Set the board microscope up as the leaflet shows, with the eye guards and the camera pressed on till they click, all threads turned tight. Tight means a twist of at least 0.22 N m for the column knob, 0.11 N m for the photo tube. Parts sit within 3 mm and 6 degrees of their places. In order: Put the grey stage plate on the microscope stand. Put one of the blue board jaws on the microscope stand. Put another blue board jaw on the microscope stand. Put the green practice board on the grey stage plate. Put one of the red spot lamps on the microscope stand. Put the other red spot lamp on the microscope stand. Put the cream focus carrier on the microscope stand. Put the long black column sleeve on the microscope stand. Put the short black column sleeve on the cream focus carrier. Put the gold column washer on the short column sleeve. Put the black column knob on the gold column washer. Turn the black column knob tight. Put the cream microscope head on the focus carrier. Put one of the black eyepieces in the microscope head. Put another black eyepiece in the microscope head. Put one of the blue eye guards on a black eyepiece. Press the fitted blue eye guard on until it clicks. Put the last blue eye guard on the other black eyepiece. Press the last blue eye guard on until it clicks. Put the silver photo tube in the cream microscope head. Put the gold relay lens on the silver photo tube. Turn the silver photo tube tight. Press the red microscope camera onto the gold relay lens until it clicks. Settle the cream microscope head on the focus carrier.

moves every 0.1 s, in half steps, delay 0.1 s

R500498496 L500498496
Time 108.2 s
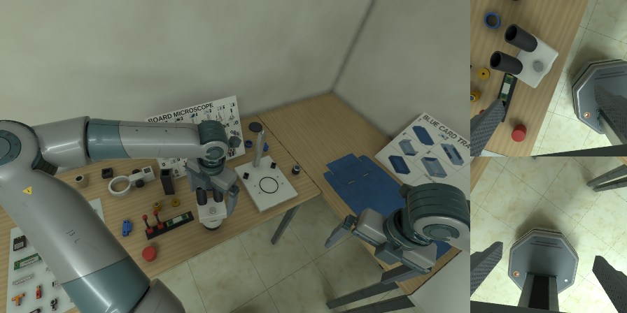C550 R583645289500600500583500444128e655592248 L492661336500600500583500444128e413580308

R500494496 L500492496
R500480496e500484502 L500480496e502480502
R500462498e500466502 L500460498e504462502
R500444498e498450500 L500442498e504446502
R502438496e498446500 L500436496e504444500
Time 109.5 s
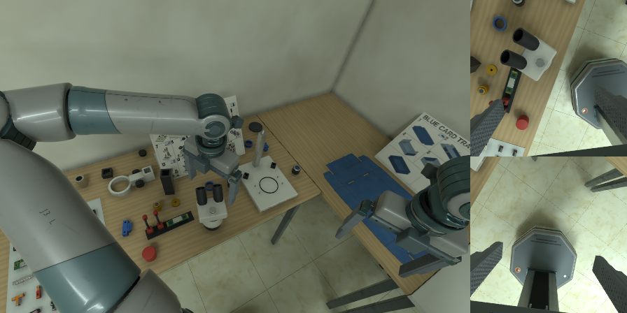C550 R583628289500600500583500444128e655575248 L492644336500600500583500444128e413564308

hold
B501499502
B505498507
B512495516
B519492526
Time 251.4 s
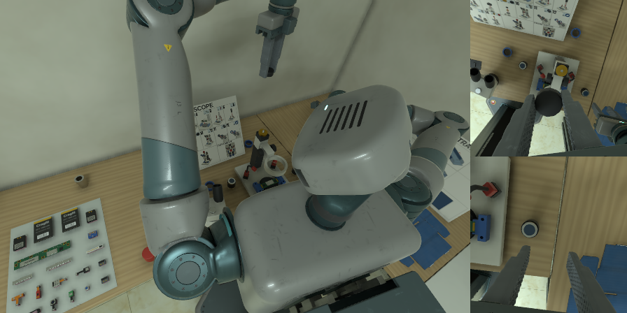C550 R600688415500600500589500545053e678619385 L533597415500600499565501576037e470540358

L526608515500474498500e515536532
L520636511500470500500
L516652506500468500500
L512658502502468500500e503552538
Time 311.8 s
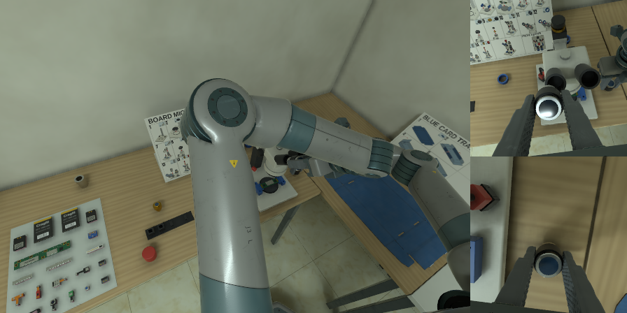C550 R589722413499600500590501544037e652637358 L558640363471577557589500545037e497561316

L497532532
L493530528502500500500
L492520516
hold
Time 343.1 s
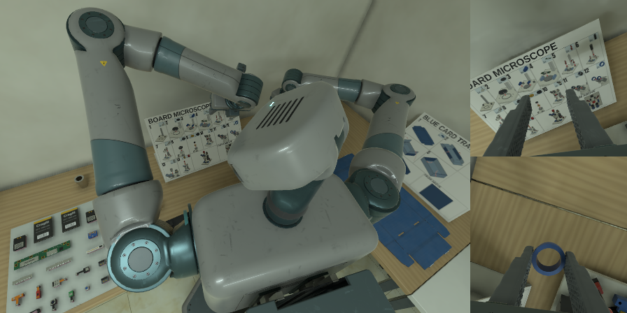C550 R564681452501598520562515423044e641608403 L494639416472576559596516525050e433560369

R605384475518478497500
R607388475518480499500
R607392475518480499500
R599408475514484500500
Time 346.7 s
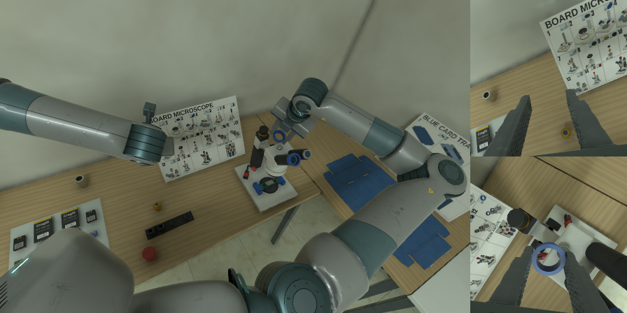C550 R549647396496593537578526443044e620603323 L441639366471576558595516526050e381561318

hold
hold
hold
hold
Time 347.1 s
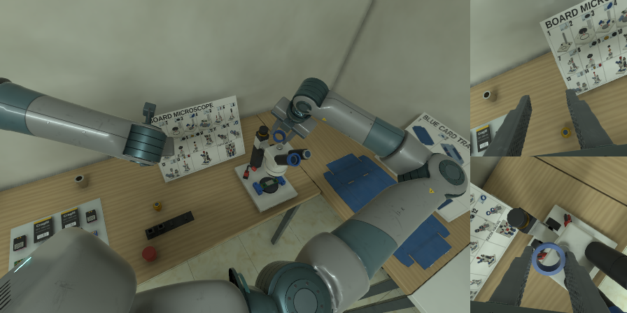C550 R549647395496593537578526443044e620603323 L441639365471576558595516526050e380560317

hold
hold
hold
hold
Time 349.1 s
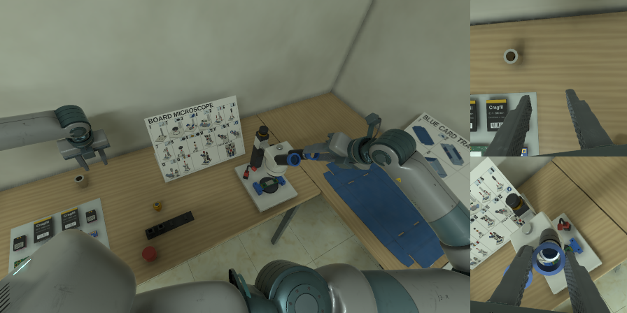C550 R572642372471576558587545483044e637623270 L381680379482597516582506556050e340595305

R498500500e500506506 L381592524485474476500
Re500506506 L387590523485476478500
L401586521489480482500
L419576518494488488500
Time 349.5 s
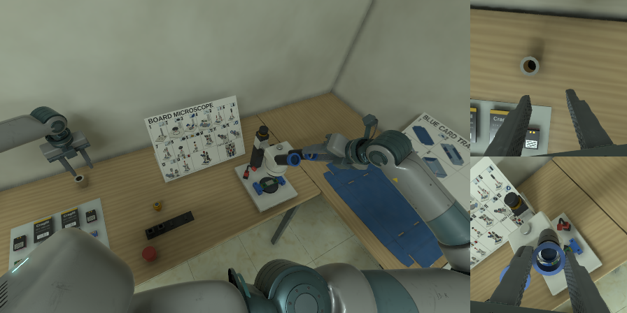C550 R572643373471576558588545484044e637624270 L359699384496600502573501569050e337611304

L446560514498494494500
L468546507
L488526502
hold
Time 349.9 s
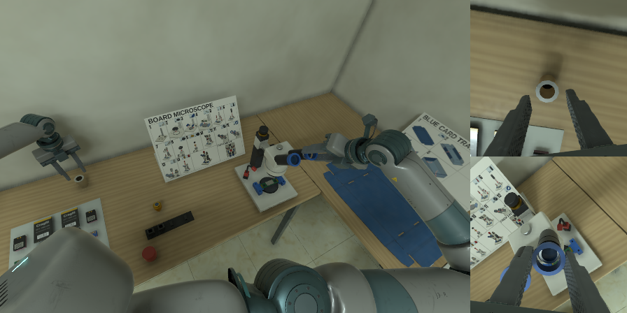C550 R572643373471577558588545483044e637624270 L349709386500600500570500571050e339618305

L498502498
hold
hold
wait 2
R498500498
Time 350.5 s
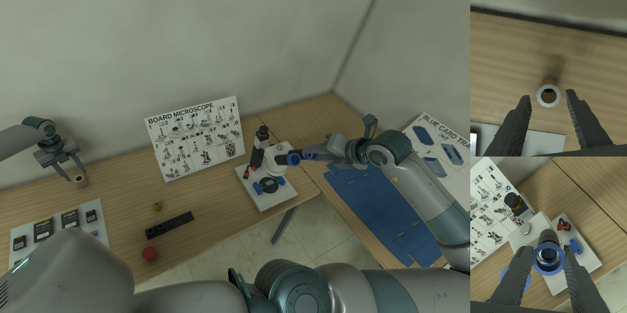C550 R572643373471577558588545483044e637624270 L349710386500600500570500571050e339618305

R498504500502500502500
R496506502
R496508504
R494508504
R494508504
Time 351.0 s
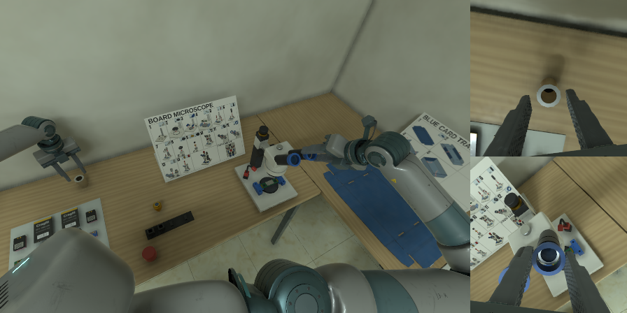C550 R572644374471576558587546484044e637624270 L349710386500600500570500571050e339618305

R496504502
hold
hold
hold
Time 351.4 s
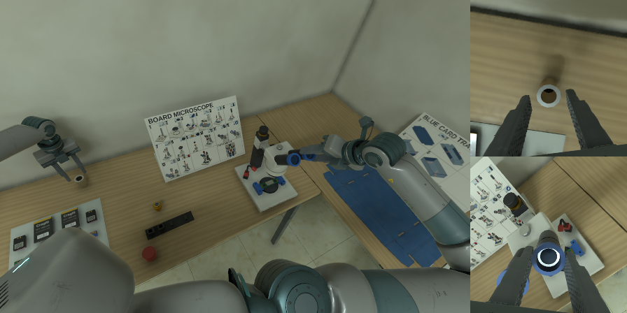C550 R571646375471576558587546484044e637624270 L349710386500600500570500571050e339618305

hold
hold
R498496498500500500510
R498496498500500500509
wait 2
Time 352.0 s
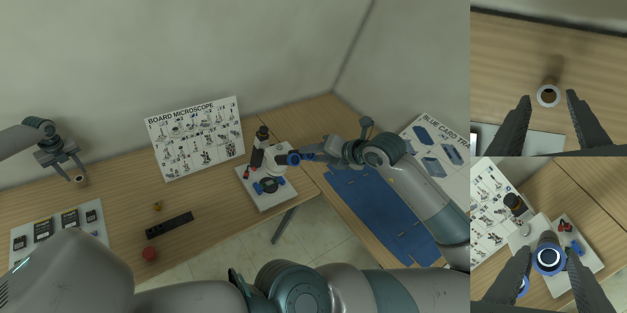C550 R571645375471576558587546484053e637623270 L349710386500600500570500571050e339618305

R500496496
R502492492
R504486486
R506480484
R506478484
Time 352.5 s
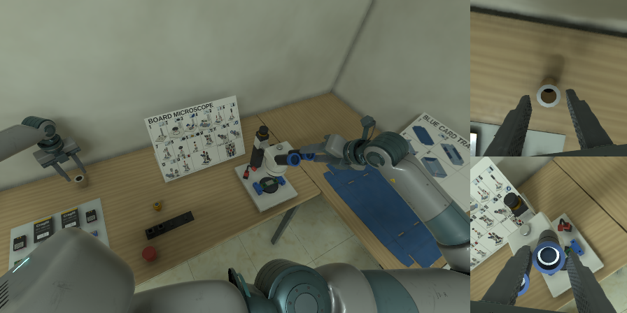C550 R572644374471576558587546484053e637624270 L349710386500600500570500571050e339618305

R504484488
hold
hold
hold
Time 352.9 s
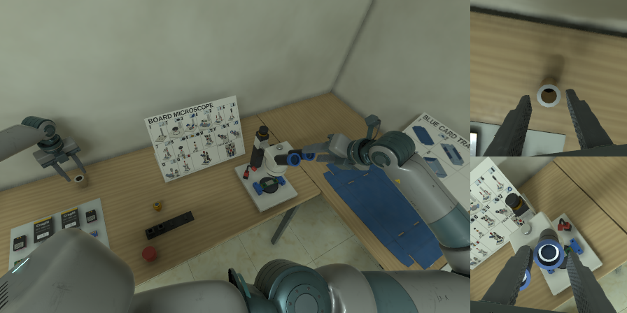C550 R572642372471576558587546484053e637624269 L349710386500600500570500571050e339618305

R498498496500500498475
hold
hold
hold
R498500500
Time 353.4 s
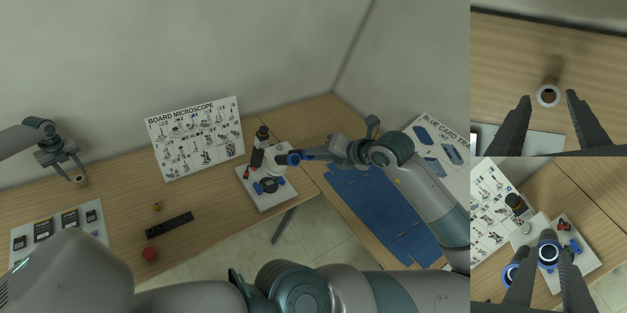C550 R572642372471576558588545484028e637624269 L349710386500600500570500571050e339618305

R496504502
R496508506
R494510506
R494510508
R492514510
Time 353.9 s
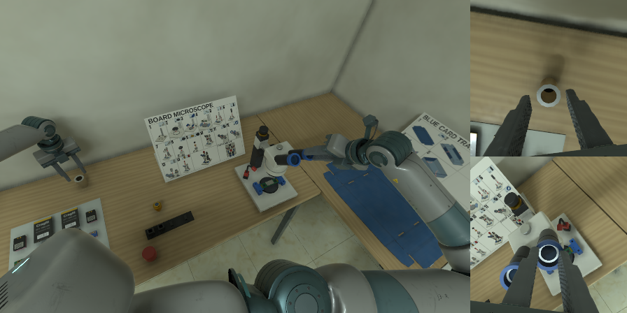C550 R572643373471576558588545484028e637623270 L349710386500600500570500571050e339618305

R490520514
R491524518
R489526518
hold
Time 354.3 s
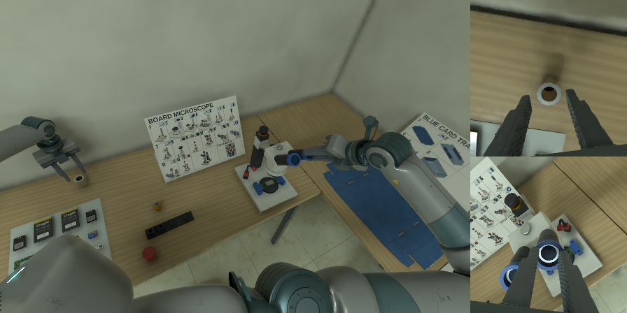C550 R572643373471576559588546484028e637623270 L349710386500600500570500571050e339618306

hold
L500502504
R491524518498500500500
hold
R489524518
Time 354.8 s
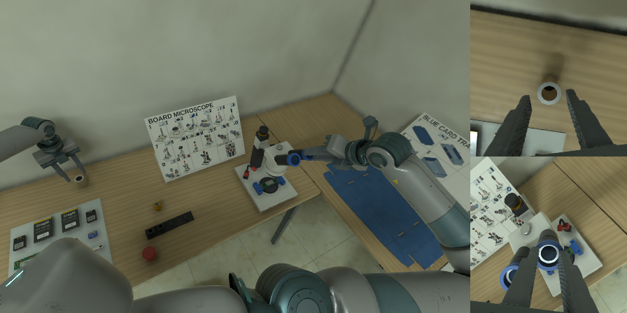C550 R572643373471576558587546484028e637623270 L350710386500600500570500571050e339618306

L498504504
L498516506
L498532508500498500500
L498548508
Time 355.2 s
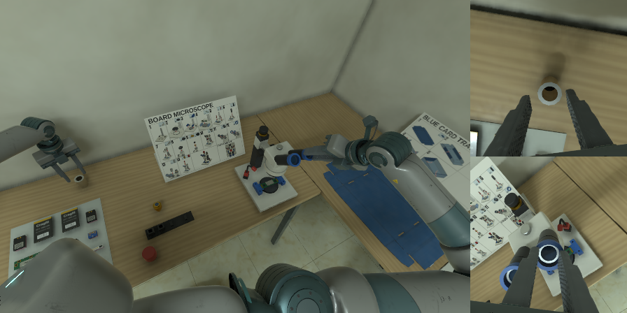C550 R572643373471576558587546484028e637623271 L349710386500600500570500571050e339619306

L498554508
L498548506
L498536504
L498522504
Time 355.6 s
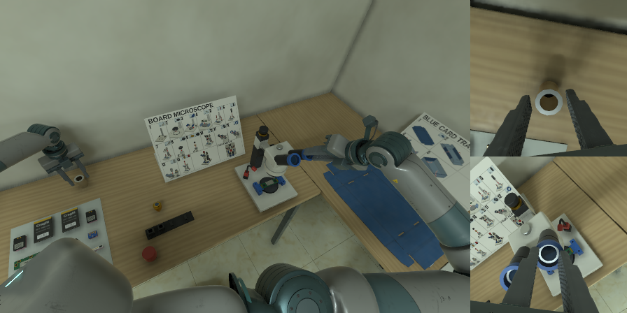C550 R572643373471576558587546484028e637623271 L349718386500600500569500572050e341623307

hold
hold
hold
L498504504498500498460
L498504504498500498460
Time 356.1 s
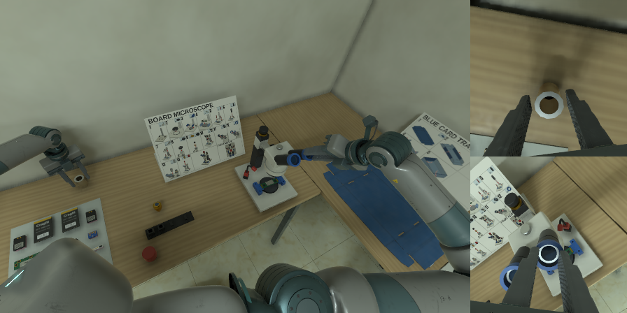C550 R572643373471576558587546484028e637623271 L349720386500600501569500572050e341625307

L498504504500500500460
L498504504500500500490
L498504504500500500490
L498504504498500500490
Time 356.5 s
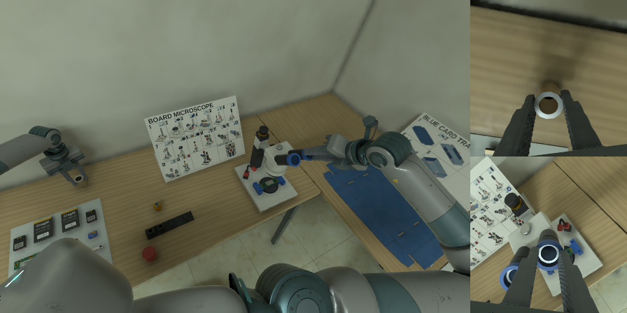C550 R572643373471576558587546484028e637623271 L349720386500600501569500572036e341625307

hold
L500504506500500500500
hold
hold
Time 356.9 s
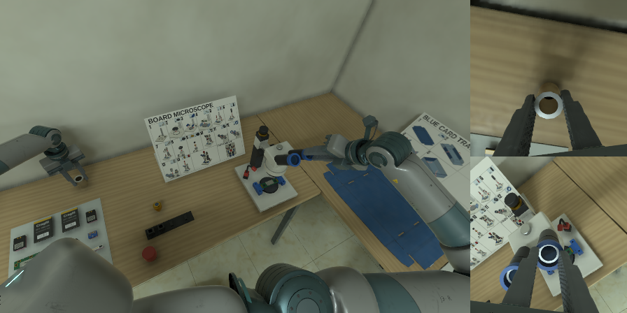C550 R572643373471576558587546484028e637623271 L349720386500600500569500572036e341625307

L498504504
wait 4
L498506506
L496508510
L496510510
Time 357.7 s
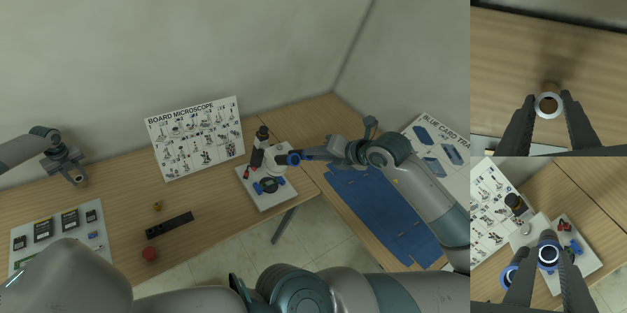C550 R572643373471576558587546484028e637623271 L349720386500600500569500572036e341625307

hold
hold
R488522516
R494510508
R500492494
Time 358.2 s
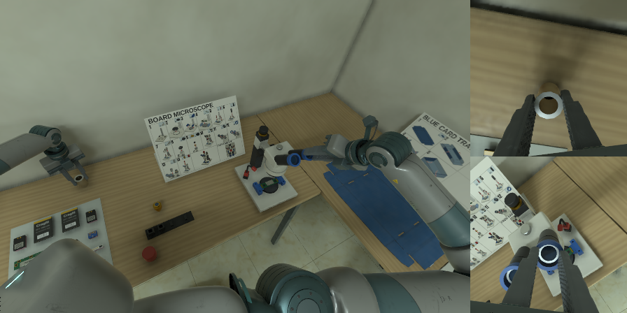C550 R572643373471576558587546484028e637623271 L349720387500600500569500572036e342625308

R509462470e498512488
R516430445e497512482
R514414428498498498500e500510488
R500422428496498498500e498498506
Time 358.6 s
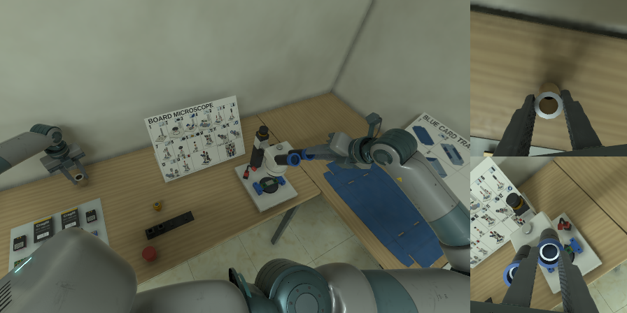C550 R573639371471576558587546484028e637624269 L349720388500600499569501572036e342625308

R476450449494498496500
R449478470492496496520
R415506485490496494500
R388526491486494492500
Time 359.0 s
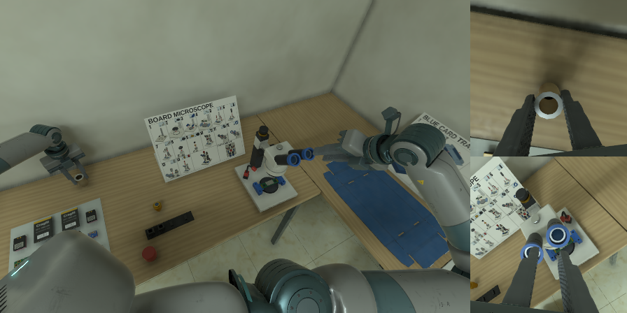C550 R570629361472579555589543483047e637621274 L349720388500600500569500572036e342625308

R364540496484494490500
R352548496484492490500
R348554499482492491500
R370546500484492492500
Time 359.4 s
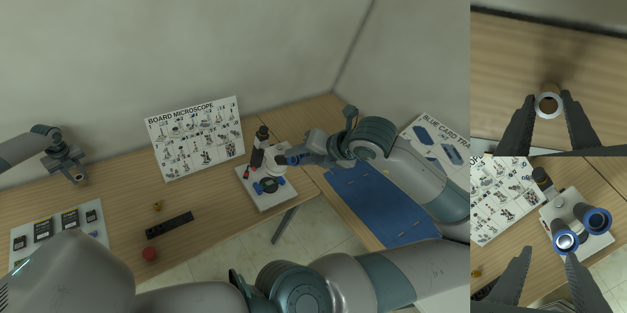C550 R547636360475585546591537483048e633610298 L349720388499600500569500572036e342625307

R416528499
hold
R490502496
hold
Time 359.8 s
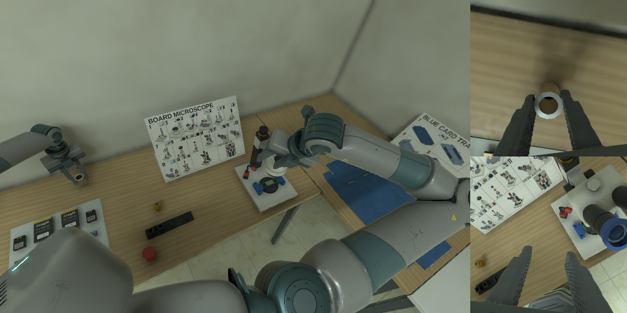C550 R534641361476588540593533483048e628606310 L349720388499600500569501572036e342624307

hold
hold
hold
R492486498
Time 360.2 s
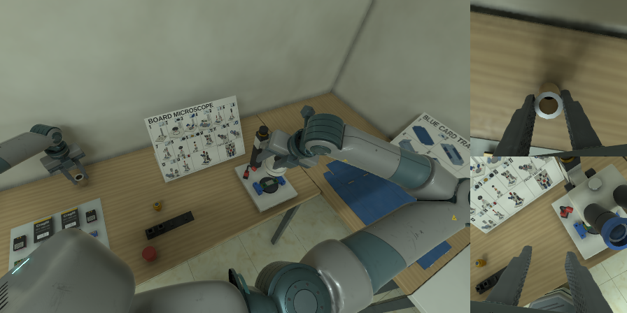C550 R534641361476588540593533483048e628606310 L349720388499600500569500572036e342625307

R482478499
R460482499498500498500
R436500498496498498500e456464571
R410530499492496494500
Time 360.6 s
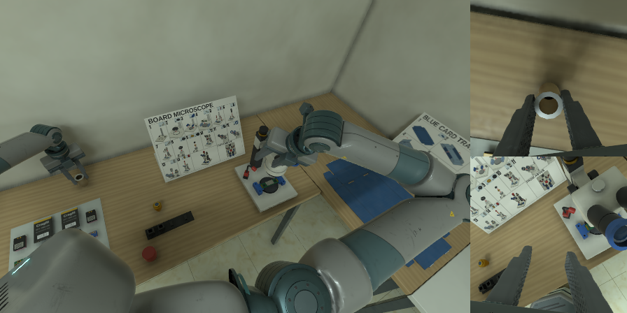C550 R531639361476588540593533483048e626604313 L349720388499600500569500572036e342625307

R390554497490496492500
R378574498486494490500
R374586496484494490500
R374590496484492490500e366502628
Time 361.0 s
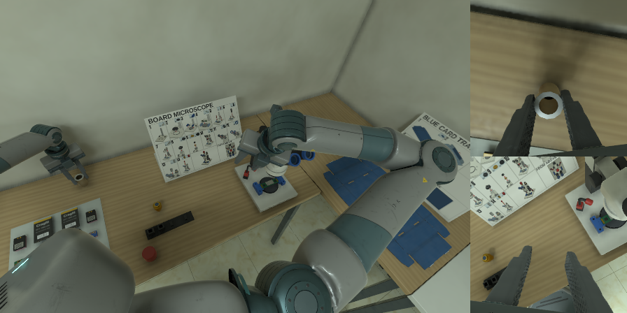C550 R512648361479592533595527483048e607598339 L349720388499600500569500572036e342625307

R374592496484492490500e357512618
R374592496486492490500e353520606
R376594496486494490500e349532595 Le506502508
R378594496486494488500e346538583
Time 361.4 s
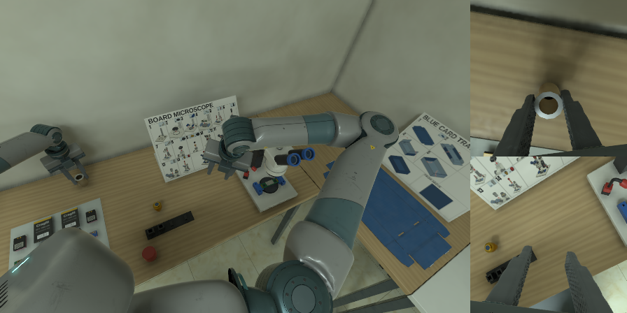C550 R493662361483596524597521485048e588599354 L349720388499600500569500572036e342625307

R378592496484494488500
R376592496484492490500
R376592498486492490500
R378592498486492490500
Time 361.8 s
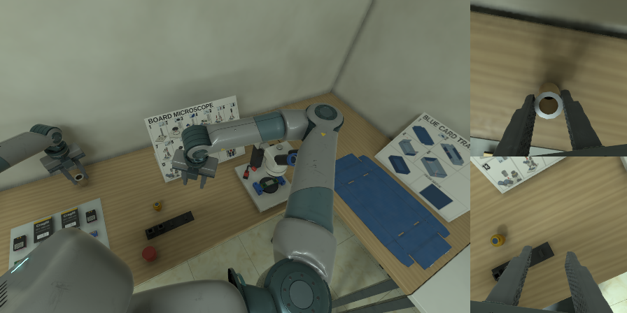C550 R472678360490598514598512487048e562606367 L349720388500600500569500572036e342623308

R380594498486494488500
R382594498486494488500
R386594499488494490500e362558502
R400586501492494494500
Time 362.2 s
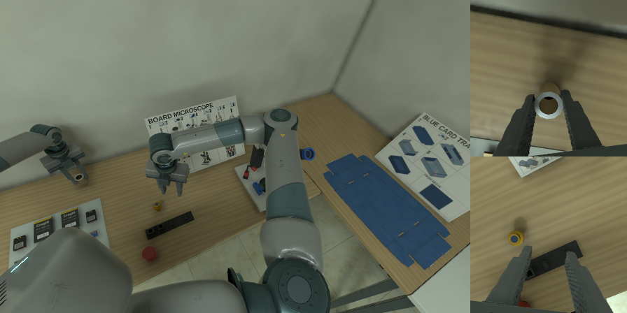C550 R452694360497600504599504490048e536616372 L349720388500600500569500572036e342623308

R420576500496496496500
R448560502
R472546503500500500500
R490528502
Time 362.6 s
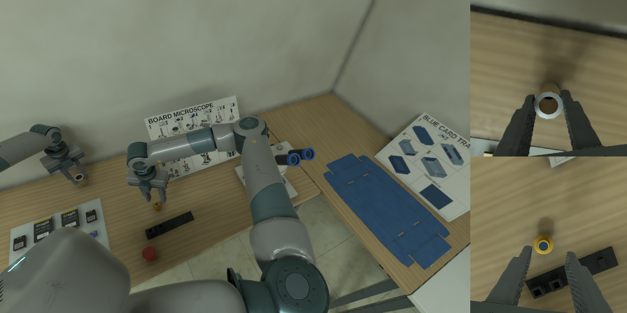C550 R436708360501600500600499493048e519625371 L349720388500600500569500572036e342623308

hold
hold
hold
hold
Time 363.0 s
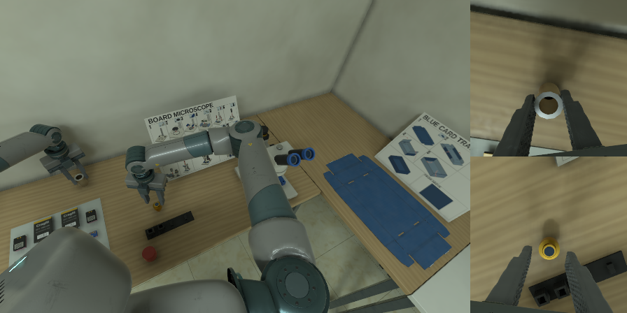C550 R435712360500600500600500493048e517627370 L349720388500600500569500572036e342623307

hold
R502498500
R504500502
hold
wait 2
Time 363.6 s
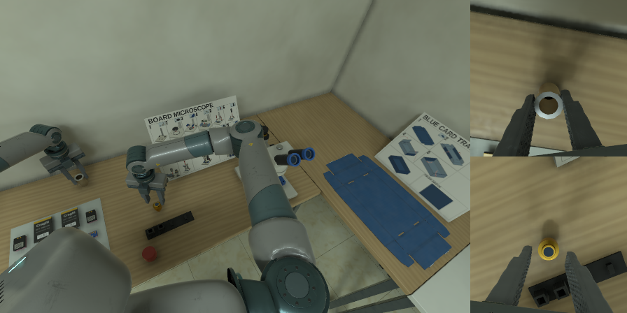C550 R435712360500600500600500492048e518627370 L349720388500600500569500572036e342623307

hold
R500512498
R500528498
R500544498
R500548500
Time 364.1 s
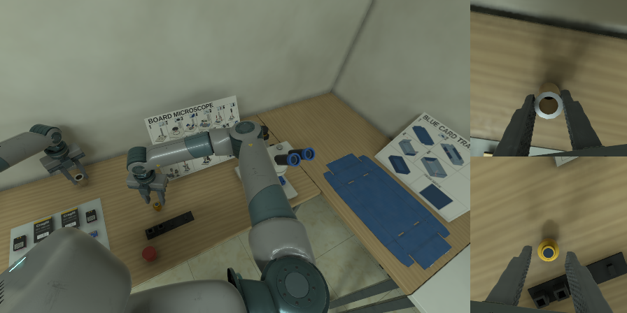C550 R435714360500600500600500492048e517628370 L349720388500600500569500572036e342623307

R500542500
R502532498
R502518498
hold
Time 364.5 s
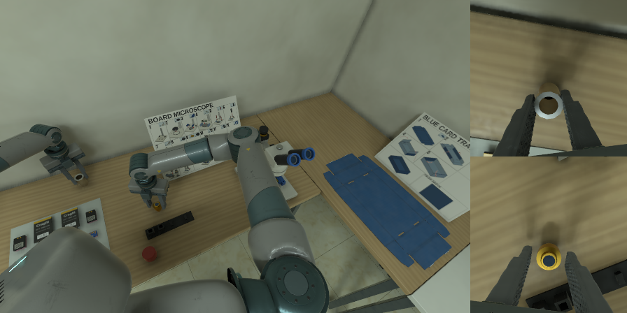C550 R435721360500600500600500492048e517633369 L349720388500600500569500572036e342623307

hold
hold
R500498500500500500460
R500498500500500500460
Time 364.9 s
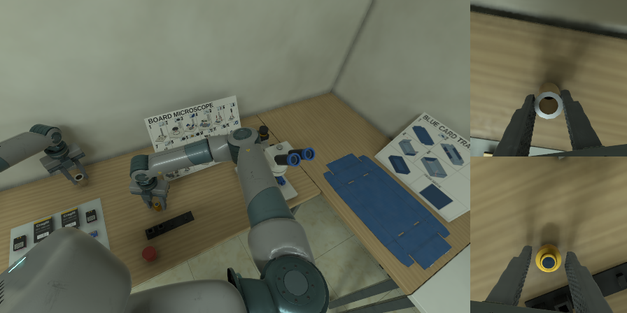C550 R435723360500600500600500492047e517634369 L349720388500600500569500572036e342623307

R500498500500500500467
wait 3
R502482500 L502492496
R502460500 L502470496
R502426502 L504434496500494500500
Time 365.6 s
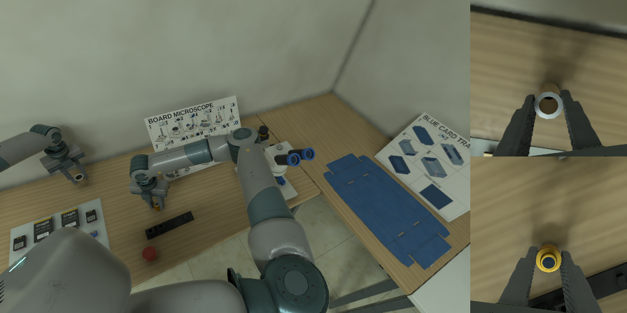C550 R435722360500600500600500493033e517633369 L349720388500600500569500572036e341623307

R504398502500498500500 L508398496500488500500
R506372506 L518372495500482500500e492430496
R508358514500496500500 L526360493500476500500
R511352524500496500500 L538354491500472500500
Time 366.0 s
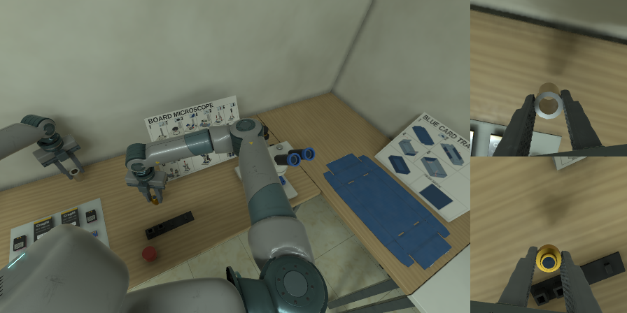C550 R435707361500600500600500493033e518624371 L349706388500600501565499576036e338615305

R513352532500496500500 L550358489498470500500
R517354542500496500500 L566362486498470500500e510426500
R522356551500496500500 L580368484498470500500e516426502
R526360561500496500500 L591378479500470500500e520428505
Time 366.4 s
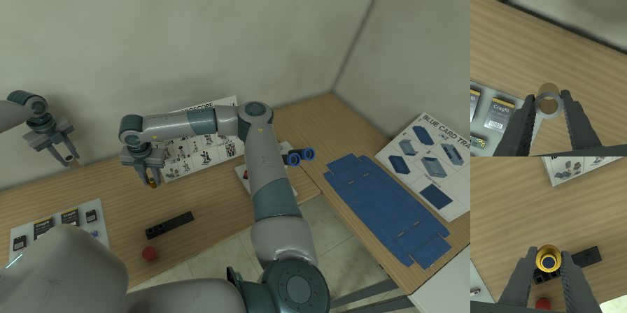C550 R437682366500600500600500495033e522609372 L357682386500600501551499586036e337602303

R528364567500496500500 L601386477500470500500e526434511
R530370573500496500500 L607394477500470498500e530438513
R530378575500496500500 L609402477500470498500e537442519
R528394571 L599418479500476498500e537450519
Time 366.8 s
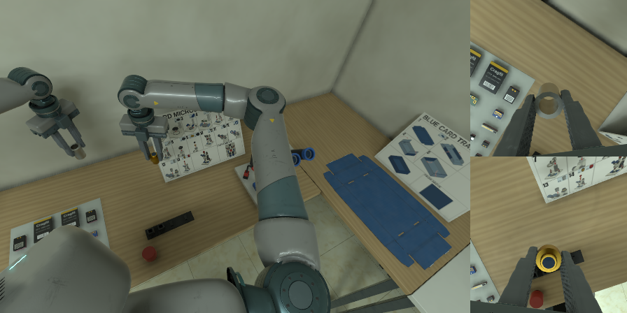C550 R441659378500600500600500498033e526597371 L373663383500600501535499594036e340589303

R524414563 L587436479498484500500
R519440549 L568456484
R515460538 L552472488500496500500
R511480524 L530488491
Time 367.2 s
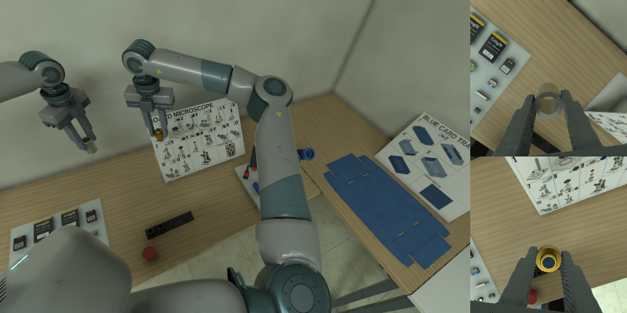C550 R445643389500600499600500499033e527589369 L388651380500600500524500597036e346581305

hold
hold
L502496498
hold
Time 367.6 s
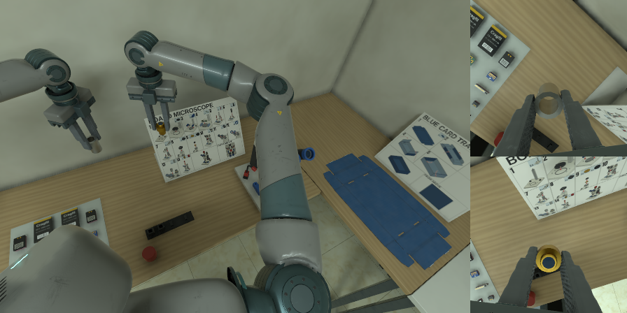C550 R446641392500600500600500499033e527588369 L392649379500600501523499597036e347580306

hold
L502498498
hold
R502498496 L502496496
L504494492
L504492492
R502498496
